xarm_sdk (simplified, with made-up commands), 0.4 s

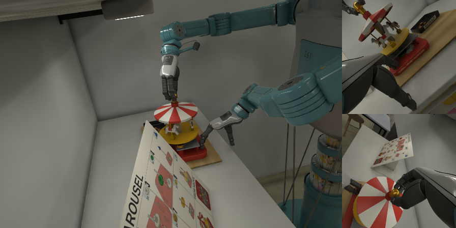R 586 -82 1040, 0 -1 -100, 43 90 -1, 19, tips 15 30 124, 24 65 125, 7 63 125. L 447 -40 837, 17 1 -99, -98 -6 -17, 96, tips 15 12 123, 24 -106 124, 6 -107 126. Base. Camera 624 678 1338, -3 -90 -44, -99 9 -13
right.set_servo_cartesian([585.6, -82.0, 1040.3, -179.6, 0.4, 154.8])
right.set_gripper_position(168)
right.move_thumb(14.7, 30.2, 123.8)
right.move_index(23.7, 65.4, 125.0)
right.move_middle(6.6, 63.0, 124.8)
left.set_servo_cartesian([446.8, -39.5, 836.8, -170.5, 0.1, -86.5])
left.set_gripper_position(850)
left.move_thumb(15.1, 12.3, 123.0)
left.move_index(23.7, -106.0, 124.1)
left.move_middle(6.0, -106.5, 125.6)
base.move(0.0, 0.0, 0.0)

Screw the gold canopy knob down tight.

right.set_servo_cartesian([584.9, -80.6, 1040.2, -179.9, -0.2, 113.9])
right.set_gripper_position(38)
right.move_thumb(16.2, 39.3, 121.5)
right.move_index(22.7, 59.1, 123.3)
right.move_middle(6.4, 57.6, 123.1)
left.set_servo_cartesian([446.2, -38.9, 833.7, -171.3, 0.0, -86.4])
left.set_gripper_position(848)
left.move_thumb(15.2, 11.6, 123.4)
left.move_index(23.7, -106.2, 124.5)
left.move_middle(5.7, -102.4, 126.9)
base.move(0.0, 0.1, 0.0)
